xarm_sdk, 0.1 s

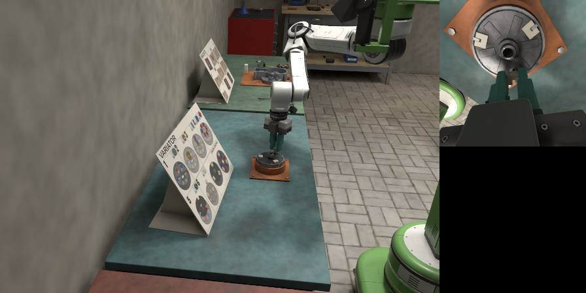R 669 47 85, 0 0 -100, 88 -47 0, 17. Base. Camera 689 1459 799, 13 -88 -46, -99 -15 1
arm.set_servo_cartesian([668.8, 47.0, 85.3, 179.8, 0.0, 62.1])
arm.set_gripper_position(155)
base.move(0.0, 0.0, 0.0)

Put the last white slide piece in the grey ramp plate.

arm.set_servo_cartesian([669.3, 47.4, 84.0, 180.1, 2.6, 62.1])
arm.set_gripper_position(1)
base.move(0.1, 0.0, 0.0)
